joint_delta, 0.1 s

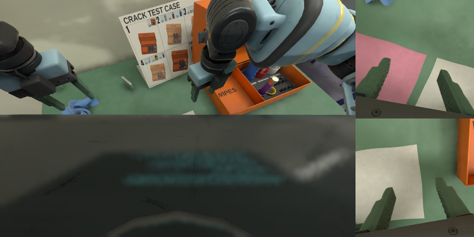R joints 105 30 -81 122 93 -97 64, 359 -83 196, 1 2 -100, 47 -88 -1, 59. L joints 127 71 -93 138 -73 96 -85, 306 287 242, -1 0 -100, 46 -89 -1, 69. Torso joints 475. Base. Head 0 66. Camera 125 0 522, 41 0 -91, 0 -100 0

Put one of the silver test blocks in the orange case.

R500500500500500500501500 L500501500500500500500500 B500500551 E501499
